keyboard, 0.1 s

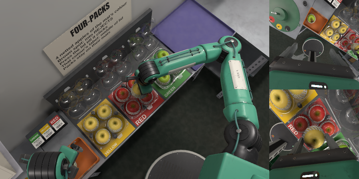R 19 1055 363, -16 99 -3, -30 -2 95, 73. L -213 787 0, 0 100 0, 40 0 92, 110. Base. Camera 1193, 0 95 32, 100 0 0

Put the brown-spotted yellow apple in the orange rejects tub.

R> a16 s18 q1 x4
